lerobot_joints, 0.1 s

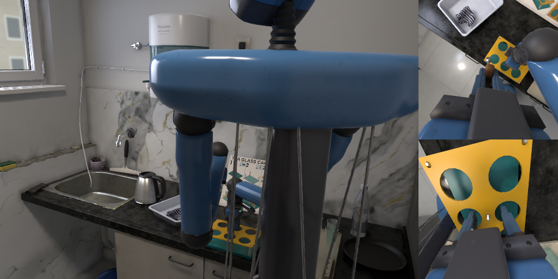R joints -25 21 65 0 -87 -30, 517 -9 59, 0 0 -100, 82 -57 0, 56. L joints -23 -1 134 -11 -106 5, 454 103 291, 48 0 -88, -18 -98 -10, 17. Torso joints 817. Base. Camera -789 300 810, 96 -14 -23, -14 -99 2
{"right_j1.pos": -25.3, "right_j2.pos": 21.4, "right_j3.pos": 65.4, "right_j4.pos": -0.1, "right_j5.pos": -86.7, "right_j6.pos": -29.8, "right_grip.pos": 59, "left_j1.pos": -23.0, "left_j2.pos": -0.7, "left_j3.pos": 133.9, "left_j4.pos": -11.4, "left_j5.pos": -106.3, "left_j6.pos": 5.1, "left_grip.pos": 18, "t1.pos": 816.6, "forward.pos": 0.0, "left.pos": 0.0, "turn_left.pos": 0.0}

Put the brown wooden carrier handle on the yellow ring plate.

{"right_j1.pos": -25.4, "right_j2.pos": 20.5, "right_j3.pos": 71.1, "right_j4.pos": -0.1, "right_j5.pos": -91.3, "right_j6.pos": -29.8, "right_grip.pos": 59, "left_j1.pos": -23.1, "left_j2.pos": -0.8, "left_j3.pos": 134.0, "left_j4.pos": -11.4, "left_j5.pos": -106.3, "left_j6.pos": 5.2, "left_grip.pos": 0, "t1.pos": 816.7, "forward.pos": 0.0, "left.pos": -0.1, "turn_left.pos": 0.0}
